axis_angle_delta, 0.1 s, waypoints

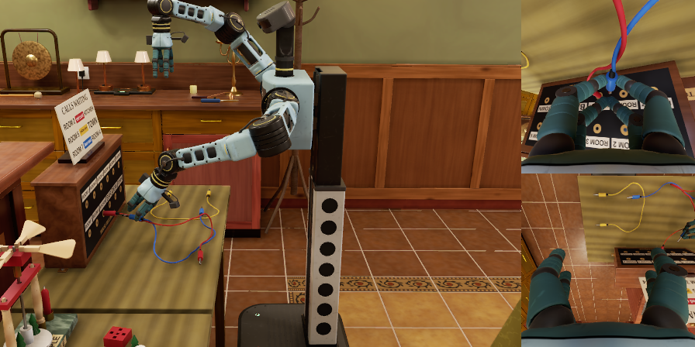R 471 -54 478, 0 0 -100, 0 100 0, 112, tips 19 -66 131, 19 66 131, -19 66 131, -19 -66 131. L 509 350 118, 57 -23 -79, 36 93 -1, 8, tips 18 17 130, 19 -8 131, -19 -6 132, -19 4 132. Base. Camera 165 1859 749, -2 -95 -32, -100 2 1

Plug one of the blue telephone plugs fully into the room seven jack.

right position: 0.0 0.0 0.0; rotation: 0.32 -0.95 0.06 0.1
left position: 2.0 3.8 -0.8; rotation: 0.06 0.00 1.00 10.9; gripper: 0.0; thumb: 0.0 -1.6 -0.6; index: 0.0 2.4 -1.4; middle: 0.0 2.5 -1.6; ring: 0.0 -2.8 -1.8
base: 0.0 0.0 0.0
